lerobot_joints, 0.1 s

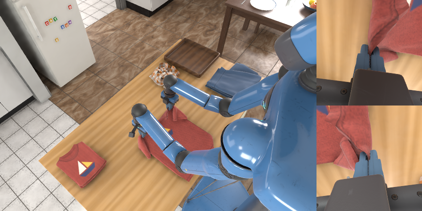R joints -14 25 80 0 -105 -77, 569 -95 100, 1 0 -100, 100 1 1, 5. L joints -8 23 84 1 -106 -81, 566 143 101, 1 -1 -100, -100 -1 -1, 6. Torso joints 748. Base. Camera 74 557 1213, 40 -45 -80, -77 -64 -2
{"right_j1.pos": -13.8, "right_j2.pos": 24.6, "right_j3.pos": 80.3, "right_j4.pos": 0.2, "right_j5.pos": -104.5, "right_j6.pos": -76.9, "right_grip.pos": 6, "left_j1.pos": -8.2, "left_j2.pos": 22.7, "left_j3.pos": 83.5, "left_j4.pos": 0.6, "left_j5.pos": -105.7, "left_j6.pos": -81.1, "left_grip.pos": 7, "t1.pos": 748.0, "forward.pos": 0.0, "left.pos": 0.0, "turn_left.pos": 0.0}

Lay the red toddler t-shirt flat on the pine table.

{"right_j1.pos": -13.7, "right_j2.pos": 25.9, "right_j3.pos": 77.7, "right_j4.pos": -0.1, "right_j5.pos": -103.5, "right_j6.pos": -77.0, "right_grip.pos": 0, "left_j1.pos": -8.3, "left_j2.pos": 24.2, "left_j3.pos": 80.7, "left_j4.pos": 0.1, "left_j5.pos": -105.0, "left_j6.pos": -81.2, "left_grip.pos": 7, "t1.pos": 748.0, "forward.pos": 0.2, "left.pos": -0.1, "turn_left.pos": 0.0}
